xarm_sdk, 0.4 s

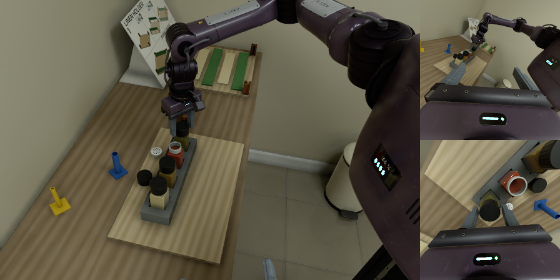R 395 -500 128, 0 0 -100, 86 51 0, 53. L 396 67 370, -18 -97 -16, -89 9 44, 110. Camera 473 238 805, -16 -70 -70, -99 16 7
right.set_servo_cartesian([395.4, -499.8, 128.1, -179.9, 0.0, 120.4])
right.set_gripper_position(412)
left.set_servo_cartesian([396.0, 67.0, 369.8, 110.6, -62.1, -28.7])
left.set_gripper_position(850)

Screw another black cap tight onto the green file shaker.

right.set_servo_cartesian([394.9, -499.8, 130.7, -179.9, -0.2, 156.3])
left.set_servo_cartesian([395.6, 67.3, 369.8, 110.5, -62.2, -28.6])
